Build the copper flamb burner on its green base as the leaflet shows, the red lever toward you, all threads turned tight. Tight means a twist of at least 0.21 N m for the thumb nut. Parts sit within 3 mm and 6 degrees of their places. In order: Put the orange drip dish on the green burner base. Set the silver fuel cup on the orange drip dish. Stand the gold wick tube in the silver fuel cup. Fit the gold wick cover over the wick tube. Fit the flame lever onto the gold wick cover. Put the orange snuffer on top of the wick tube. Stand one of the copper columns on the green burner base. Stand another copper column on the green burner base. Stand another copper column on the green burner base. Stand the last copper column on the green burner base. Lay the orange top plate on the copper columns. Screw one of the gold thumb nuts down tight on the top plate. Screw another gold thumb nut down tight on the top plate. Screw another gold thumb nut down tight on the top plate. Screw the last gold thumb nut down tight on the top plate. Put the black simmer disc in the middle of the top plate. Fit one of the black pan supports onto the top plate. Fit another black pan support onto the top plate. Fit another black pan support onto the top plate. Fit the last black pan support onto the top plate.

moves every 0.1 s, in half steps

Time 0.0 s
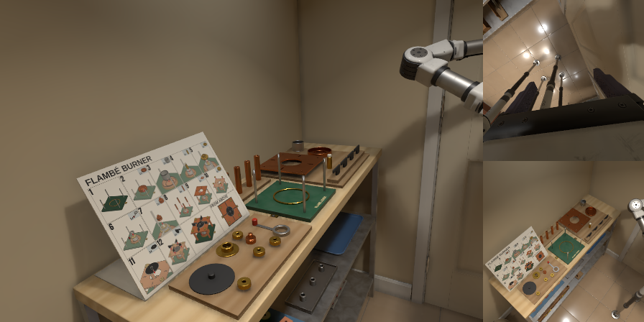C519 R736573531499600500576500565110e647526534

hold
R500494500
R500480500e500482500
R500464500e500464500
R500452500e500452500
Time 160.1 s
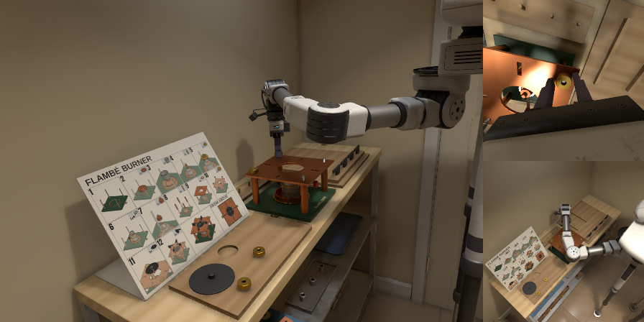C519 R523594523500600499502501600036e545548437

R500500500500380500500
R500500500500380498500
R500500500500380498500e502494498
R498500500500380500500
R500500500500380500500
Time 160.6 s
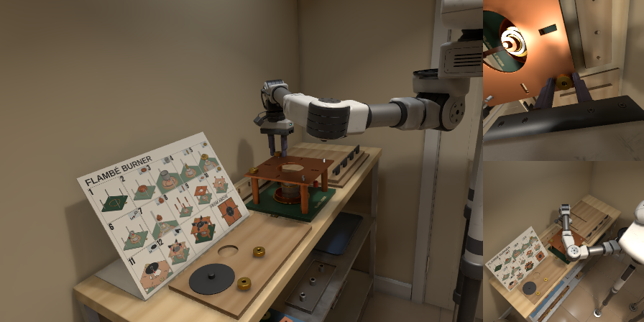C519 R523594523500600499414501551036e545546437

R500496500500378500500
R500500500500378500500e500494500
R500500500500380500500
R500500500500380500500
R500500500500380500500
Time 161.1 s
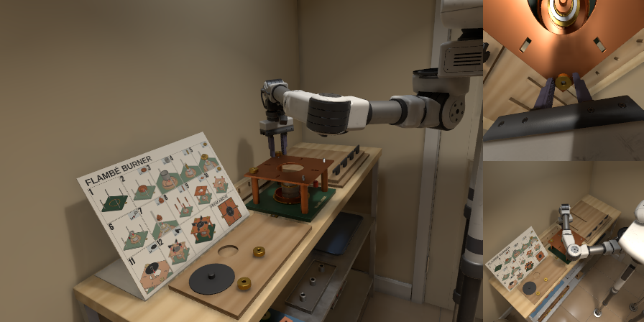C519 R523594523500600499413500450036e545542437

R500500500500380500500
R500500500500380500500
R500500500500380500500
R500500500500380500500e502486502
R500500500500378500500
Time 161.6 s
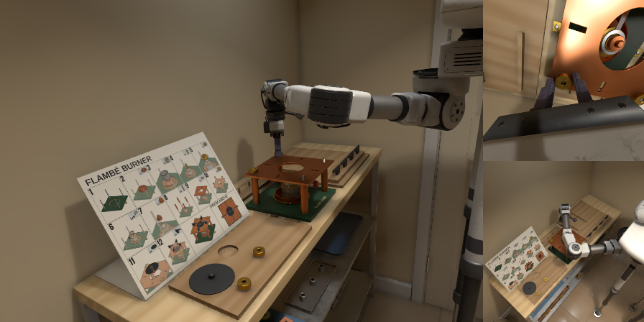C519 R523594523500600499501499400036e546537436

R500500500500378500500
R500498500500380500500
R500500500500380500500
R500500500500388500464e504480502
R500500500500426500500
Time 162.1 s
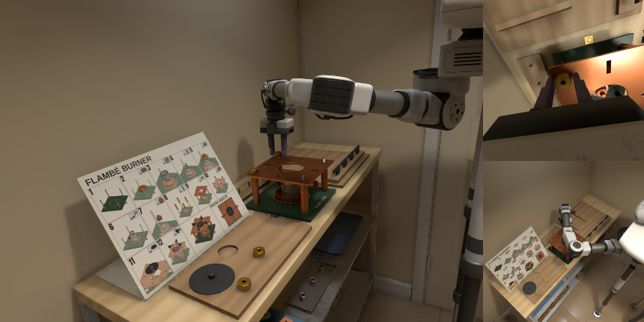C519 R523594523500600499587500450036e547532437

R500500500500470500500
hold
hold
hold
R500500500500546500500
R500500500500594500500
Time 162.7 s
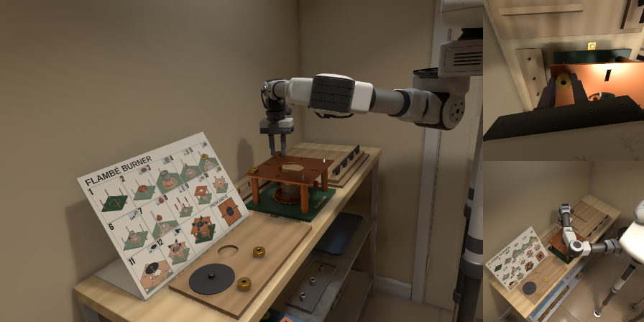C519 R523594523500600500588500453028e547532437

R500500500500620500500
R500500500500620500500
R500500500500620500500
R502500500500620500500e496524498
R502500500500622500500
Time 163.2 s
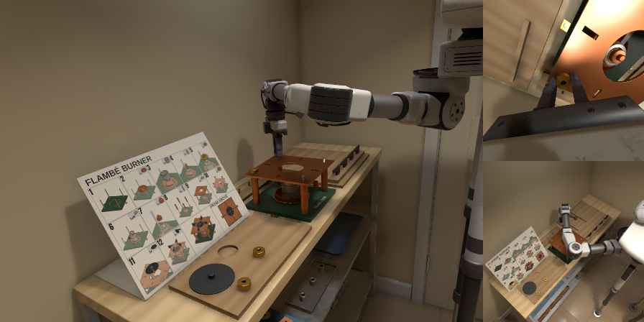C519 R523594523500600499503499400028e546537437

R502500498500622500500
R500500498500620500500
R500500498500620500500
R500500498500622500500
R500500498500622500500
